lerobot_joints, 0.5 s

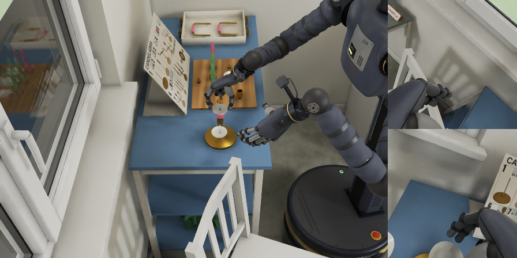R joints 40 19 -44 104 9 -95 77, 588 -90 184, 13 23 -96, 88 -47 1, 59, tips 15 8 124, 24 82 126, 6 82 126, -10 41 60, -22 40 54. L joints 44 47 -14 118 63 -90 102, 551 218 394, 25 -80 -55, -75 -52 42, 96, tips 15 12 123, 21 -106 124, 4 -106 125, -13 -107 122, -28 -104 102. Torso joints 769. Base. Camera 843 1122 1332, -9 -69 -72, -98 18 -6
{"right_j1.pos": 40.1, "right_j2.pos": 18.8, "right_j3.pos": -44.1, "right_j4.pos": 104.2, "right_j5.pos": 9.4, "right_j6.pos": -95.1, "right_j7.pos": 76.6, "right_grip.pos": 61, "right_thumb_x.pos": 14.9, "right_thumb_y.pos": 8.2, "right_thumb_z.pos": 124.3, "right_index_x.pos": 23.7, "right_index_y.pos": 81.5, "right_index_z.pos": 125.6, "right_middle_x.pos": 5.9, "right_middle_y.pos": 82.5, "right_middle_z.pos": 125.6, "right_ring_x.pos": -10.2, "right_ring_y.pos": 40.8, "right_ring_z.pos": 59.8, "right_little_x.pos": -21.6, "right_little_y.pos": 40.5, "right_little_z.pos": 54.1, "left_j1.pos": 43.5, "left_j2.pos": 47.4, "left_j3.pos": -14.1, "left_j4.pos": 117.9, "left_j5.pos": 62.9, "left_j6.pos": -89.5, "left_j7.pos": 102.3, "left_grip.pos": 100, "left_thumb_x.pos": 15.0, "left_thumb_y.pos": 12.0, "left_thumb_z.pos": 123.1, "left_index_x.pos": 21.1, "left_index_y.pos": -105.6, "left_index_z.pos": 124.2, "left_middle_x.pos": 4.0, "left_middle_y.pos": -106.2, "left_middle_z.pos": 125.3, "left_ring_x.pos": -12.6, "left_ring_y.pos": -106.9, "left_ring_z.pos": 121.5, "left_little_x.pos": -28.1, "left_little_y.pos": -104.4, "left_little_z.pos": 102.2, "t1.pos": 769.3, "forward.pos": 0.0, "left.pos": 0.0, "turn_left.pos": 0.0}

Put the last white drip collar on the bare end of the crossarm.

{"right_j1.pos": 37.7, "right_j2.pos": 26.6, "right_j3.pos": -37.4, "right_j4.pos": 115.0, "right_j5.pos": 10.9, "right_j6.pos": -106.0, "right_j7.pos": 80.8, "right_grip.pos": 71, "right_thumb_x.pos": 14.9, "right_thumb_y.pos": 5.3, "right_thumb_z.pos": 124.3, "right_index_x.pos": 23.7, "right_index_y.pos": 88.0, "right_index_z.pos": 125.6, "right_middle_x.pos": 5.8, "right_middle_y.pos": 88.4, "right_middle_z.pos": 125.7, "right_ring_x.pos": -10.1, "right_ring_y.pos": 39.5, "right_ring_z.pos": 64.3, "right_little_x.pos": -21.0, "right_little_y.pos": 38.6, "right_little_z.pos": 58.6, "left_j1.pos": 43.5, "left_j2.pos": 47.5, "left_j3.pos": -14.0, "left_j4.pos": 117.8, "left_j5.pos": 63.0, "left_j6.pos": -89.5, "left_j7.pos": 102.2, "left_grip.pos": 100, "left_thumb_x.pos": 15.0, "left_thumb_y.pos": 12.0, "left_thumb_z.pos": 123.1, "left_index_x.pos": 21.1, "left_index_y.pos": -105.6, "left_index_z.pos": 124.2, "left_middle_x.pos": 4.0, "left_middle_y.pos": -106.2, "left_middle_z.pos": 125.3, "left_ring_x.pos": -12.6, "left_ring_y.pos": -106.9, "left_ring_z.pos": 121.5, "left_little_x.pos": -28.1, "left_little_y.pos": -104.4, "left_little_z.pos": 102.2, "t1.pos": 769.1, "forward.pos": 0.1, "left.pos": 0.0, "turn_left.pos": 0.0}
